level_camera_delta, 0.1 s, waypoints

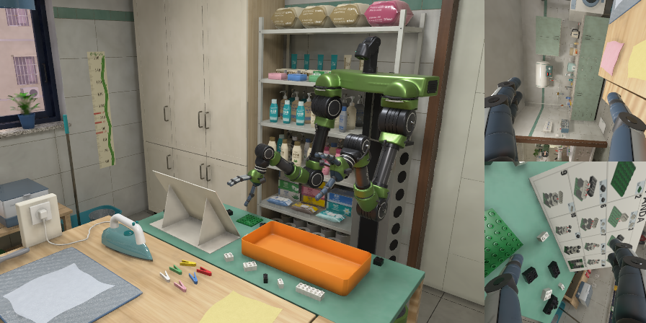R -17 691 1755, -71 57 -40, -50 -82 -28, 126, tips 0 -75 146, 12 74 147, -12 74 147. L 260 431 1248, -72 0 -69, 0 100 0, 126, tips 0 75 145, 12 -74 147, -12 -74 147. Base. Camera 840, 0 29 96, 100 0 0

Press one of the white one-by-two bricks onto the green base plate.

R500502500500500500500i500500500m500500500 L500502499i500500500m500500500
